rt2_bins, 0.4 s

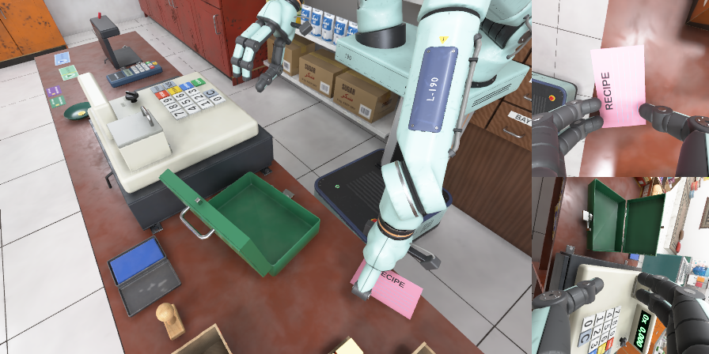R 666 7 280, 69 23 -69, 66 21 73, 54, tips 0 -39 177, 15 37 178, -15 37 178. L 640 454 10, 0 0 -100, 93 36 0, 55, tips 0 40 165, 15 -38 166, -15 -38 166. Camera 957 610 625, -31 -62 -72, -86 50 -5

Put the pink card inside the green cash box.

0 101 96 136 127 130 123 165 128 128 128 128 128 128 128 128 128 129 128 127 128 128 128 165 128 128 132 128 129 128 128 129 128
